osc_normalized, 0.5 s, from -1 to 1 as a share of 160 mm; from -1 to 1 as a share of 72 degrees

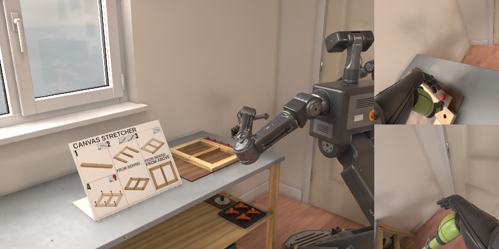R 418 -353 289, 35 71 -61, 80 -57 -21, 96, tips 15 -12 123, 21 106 124, 4 106 125, -13 107 122, -28 104 102. L 396 290 56, -1 0 -100, -97 23 1, 26, tips 15 -27 124, 24 -68 125, 7 -67 125, -10 -40 66, -22 -39 60. Base. Camera -1043 1278 712, 86 -41 -30, -43 -90 -2

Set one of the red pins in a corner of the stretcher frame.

[0.000, 0.000, 0.000, 0.000, 0.000, 0.000, -1.00, 0.000, 0.000, 0.000, 0.000, 0.000, 0.000, 0.000, 0.000, 0.000, 0.000, 0.000, 0.000, 0.000, 0.000, 0.000, 0.005, -0.002, -0.083, 0.000, 0.000, 0.000, 0.46, 0.000, 0.000, 0.000, 0.000, 0.000, 0.000, 0.000, 0.000, 0.000, 0.000, 0.000, 0.000, 0.000, 0.000, 0.000, 0.000, 0.000, 0.000]
